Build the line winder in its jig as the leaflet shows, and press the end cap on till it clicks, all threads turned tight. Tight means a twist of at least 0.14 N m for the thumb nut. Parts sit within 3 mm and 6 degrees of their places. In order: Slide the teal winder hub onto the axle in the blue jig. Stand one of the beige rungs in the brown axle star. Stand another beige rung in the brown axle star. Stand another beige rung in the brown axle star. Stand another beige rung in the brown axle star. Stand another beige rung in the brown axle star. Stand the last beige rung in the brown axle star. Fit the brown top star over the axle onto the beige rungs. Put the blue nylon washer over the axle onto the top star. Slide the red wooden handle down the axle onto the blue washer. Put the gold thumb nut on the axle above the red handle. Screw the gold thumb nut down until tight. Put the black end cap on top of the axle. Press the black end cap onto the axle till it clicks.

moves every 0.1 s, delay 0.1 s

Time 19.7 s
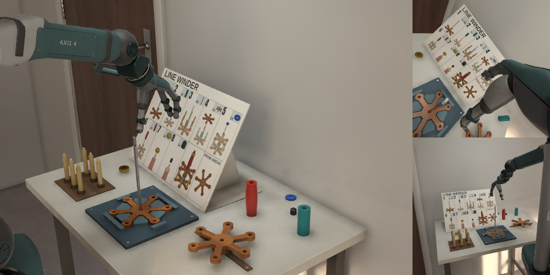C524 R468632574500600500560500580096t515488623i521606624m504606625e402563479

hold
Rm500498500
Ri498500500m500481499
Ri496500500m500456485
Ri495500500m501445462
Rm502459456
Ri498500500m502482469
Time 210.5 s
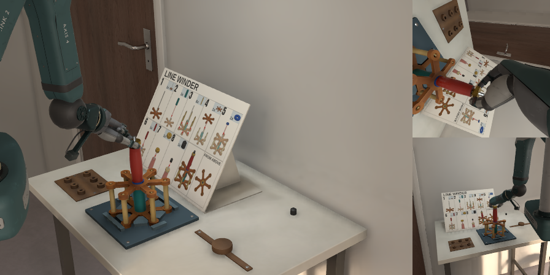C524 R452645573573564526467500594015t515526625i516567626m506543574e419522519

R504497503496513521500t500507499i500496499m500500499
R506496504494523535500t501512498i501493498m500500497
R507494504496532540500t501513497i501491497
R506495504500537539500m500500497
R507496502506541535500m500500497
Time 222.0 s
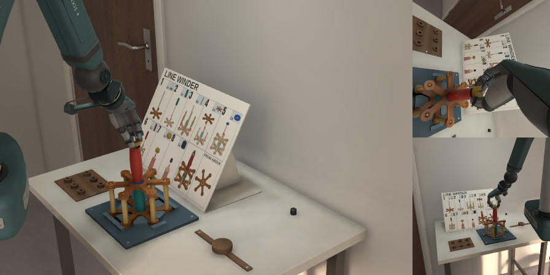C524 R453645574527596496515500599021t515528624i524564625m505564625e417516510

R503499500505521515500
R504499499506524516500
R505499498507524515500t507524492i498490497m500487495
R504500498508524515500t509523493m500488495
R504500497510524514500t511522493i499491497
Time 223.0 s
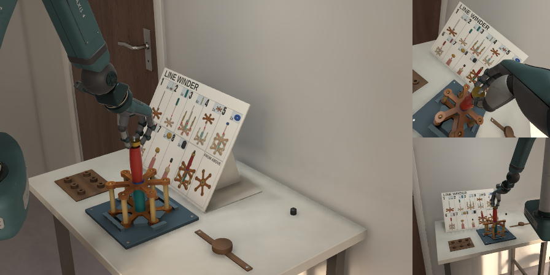C524 R453645573487598515573500568021t512528624i524563625m506565625e420516509

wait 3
R502500499500501501500
hold
R503500499
R503500499500501500500
hold
Rt511520494
Rt508515496i498494498m500491497
Rt503505499i499498499m500497499
Rt500499500i500501500m500501500
Rt500497500i500503500m500503500
Rt500496500i500505500m500505500
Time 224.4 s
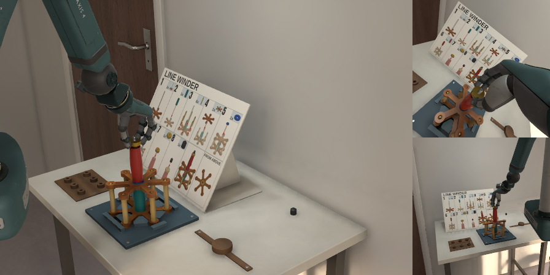C524 R454645573486598515574500568026t512525624i525565625m506566625e420516509

Rt502491500i500512500m500509500
Ri499510500
Rt502496500i499506500
hold
Rt501501500
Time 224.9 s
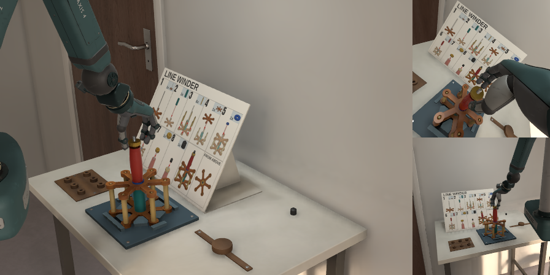C524 R454645573486598515574500567042t515518624i524576625m506575625e420516509

R500499500
R499493500
R500486499
R500480498
R501477498
R502478498
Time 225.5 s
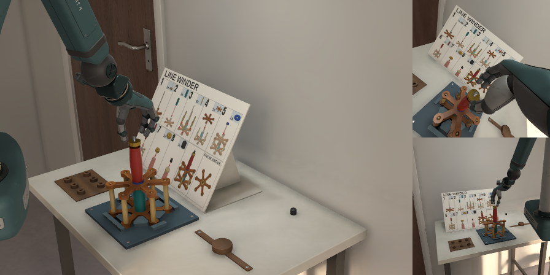C524 R454636573487598515574500567042t515518624i524576625m506575625e417512503

R502482498500501500500
R501490499
hold
hold
hold
hold
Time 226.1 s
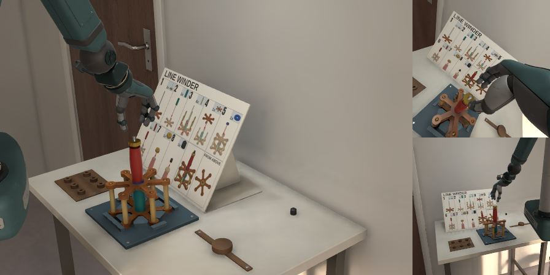C524 R454633572487598515575500567042t515518624i524576625m506575625e414510500

hold
R499500500
hold
hold
R500500500500500500500
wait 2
Rt500497501i499504501m500496498
Rt500488502i497514502m499481487
Rt500478501i495520501m499473471
Rt501475498i495524497m500475457
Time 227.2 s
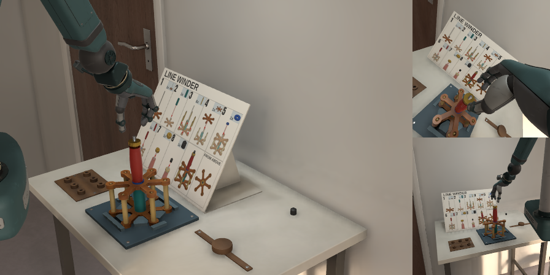C524 R454633573486598515575500567051t515506626i521589627m505556611e414510500

Rt501481497i495516497m501487468
Ri496509497
Rt500496499m501498493
Rm500500495
hold
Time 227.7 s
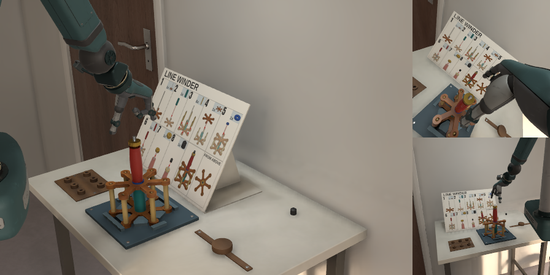C524 R454633573486598515575500567071t515488623i515605623m506543576e414510500

hold
Rm500500499
hold
R504502500500501500500t500510501i500483502
R513506499500503500500t500511501i500482502
R525512498500505500500t500514501i500484501
R537518496500507500500t500512500i500488500
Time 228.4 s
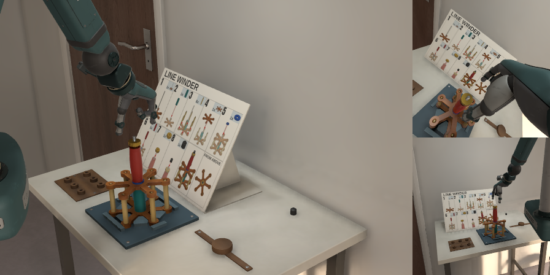C524 R459635572487598515577500564051t515499624i515588625m506543574e417512502

R547523495500509500500t500513500i500488500
R551524494500509500500t500513500i500489500
R552525493500509500500t500512500i500495500
R552525493500509499500t500502500i500497500
R553525493501509499500t500509499i501488498m500500498
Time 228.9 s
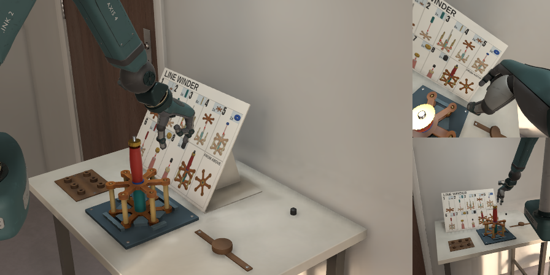C524 R484648571489598517586501551028t515516625i515575626m506543574e433522510

R553525493503511500500t500503500i500499500m500501500
R552525492505513500500t500502500i500499500m500500501
R551525492507515500500t500499500i500505501
R549525492509516501500i500502500
R547524493510516501500
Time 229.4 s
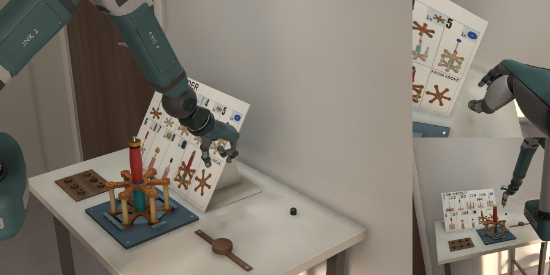C524 R509660569492596528595499530024t515519624i516573625m506543574e449537513

R547524493511516500500
R546524493511516500500
R546526493511516501500
R546527493512516501500
R547528494512515500500
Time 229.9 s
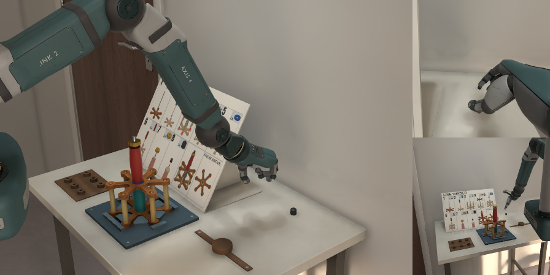C524 R533673568500589546600499502025t515519624i516574625m506543575e462556513

R546530495511513499500
R540529496509511499500
R528525499507508500500
R517517500
R508509500502502499500
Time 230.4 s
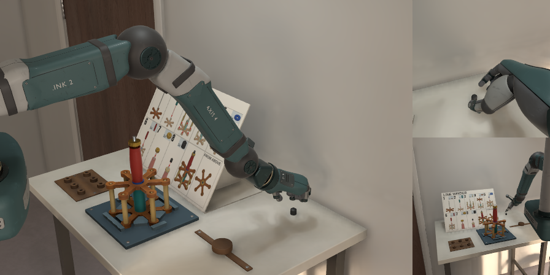C524 R550686569508582557599501486025t515519624i516574625m506543575e469576513

hold
hold
hold
R500509502t500505500i500496500
R501518505500499500500
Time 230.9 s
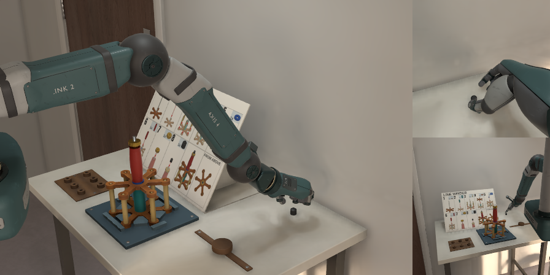C524 R551688569509581558599500485024t515520624i516573625m506543575e469579513

R500520506t500505500i500496500
R501514504t500504500i500496500
R500507501t500503500i500496500
Rt500503500i500496500
R500500500t499504500i499496500
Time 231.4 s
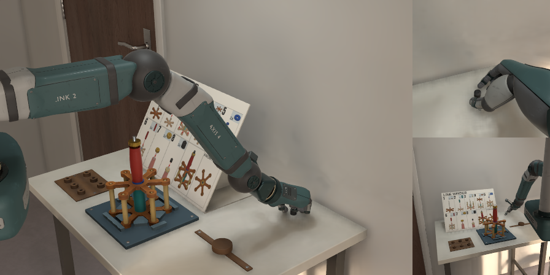C524 R551694570508581558599500486014t516526624i516567625m506543575e469585513

Ri499496500
R500500500t500504500i500495500
Rt500504500i500495500
Rt500504500i500495500
Rt500504500i501495500
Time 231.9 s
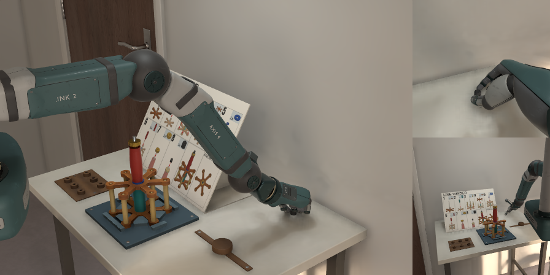C524 R551694570508581558599500486005t515531624i515561626m506543575e469585513

Rt500499500i500499500
Rt501504499i501495498m500500499
R500499500t501508498i501492497m500500497
R500492500t501511497i502490497
R498484500i501492497m500500497
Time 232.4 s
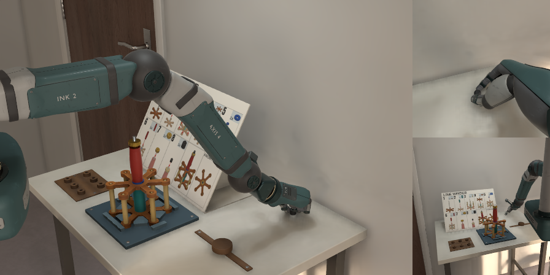C524 R551692570508581558599500486003t515532624i516558625m506543572e469584513

R490476501500499500500t501511497i502491497m500500497
R480473501500498500500i501490497m500500497
R468469502500497500500m500500497
R460467503500496500500
R455467504500496500500m500500497
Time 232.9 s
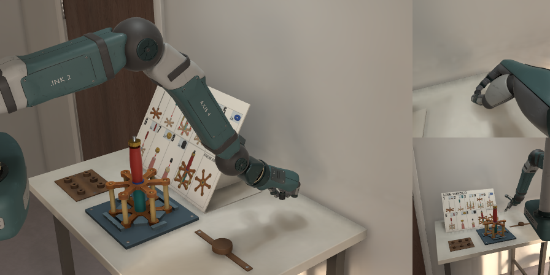C524 R539679570507581559599500489003t515533624i516558625m506544568e465565514

R453469504500495501500
R451470504500495501500
R451470504500495501500m500500497
R451471505500494501500
R451471505500494500500
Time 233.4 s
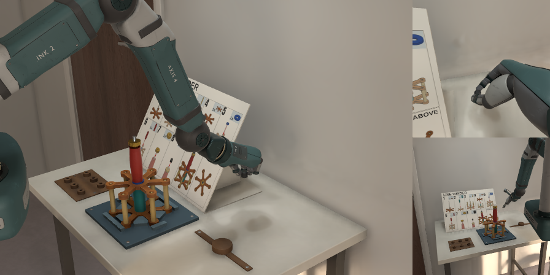C524 R515663571502581559600500497003t515533624i516558625m506544564e454544514

R450472505500493500500m500501498
R450472505500493501500
R450473506500493501500
R450473506500493501500
R450474505500492500500
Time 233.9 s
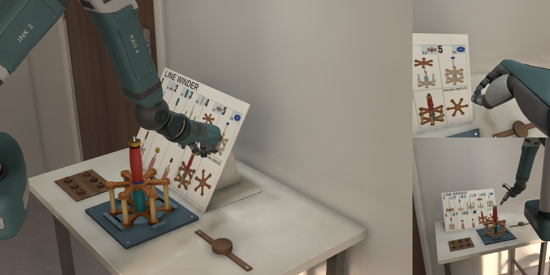C524 R488648571494581558600500510004t515533624i516558625m506545562e440528512

R449474505500492500500
R449475505500491501500
R448476505500491501500
R450479505500491501500
R453483505500491501500
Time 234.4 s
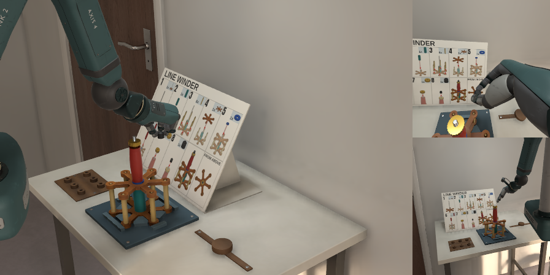C524 R465637572487581557597500523004t515533624i516558625m506545562e423515506

R463491505500492500500
R475499504500495500500
R487502503
R495501502500499501500
hold
